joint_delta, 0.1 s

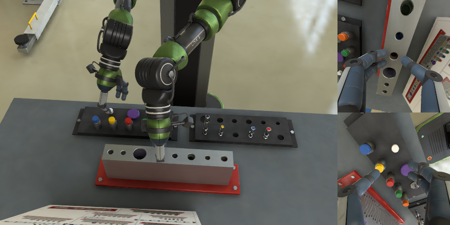R joints -4 -14 107 -21 -58 -147, 437 -232 105, 0 0 -100, -91 41 0, 55, tips 0 -36 146, 12 35 147, -12 35 147. L joints -31 32 55 -26 -59 -134, 635 -65 148, -5 -1 -100, 99 13 -5, 26, tips 0 22 146, 12 -21 147, -12 -21 147. Torso joints 762. Base. Camera 1093 -9 861, -64 -4 -77, -7 100 0

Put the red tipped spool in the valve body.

R499500501499500501501t500500500i500500500m500500500 L531421644525446450499t500499500i500500500m500500500 B500500500
